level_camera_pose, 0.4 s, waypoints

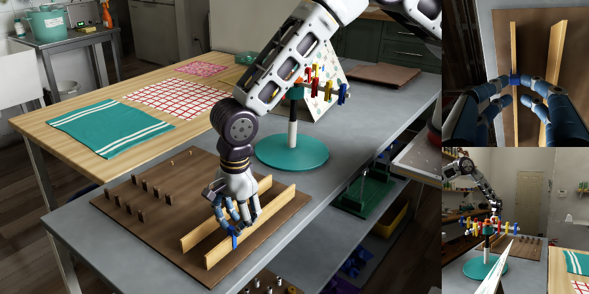R 13 569 662, 0 100 0, -74 0 67, 15, tips 18 -16 147, 18 15 147, -18 16 146, -18 -13 146. Base. Camera 1499, -2 49 87, 100 4 0
R503642416500600500426500567015t500500500i500500500m500500500r500500500 B500500500

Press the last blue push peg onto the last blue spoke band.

R503643416501600499426501567014t500501500i500498499m500497500r500504500 B500499500
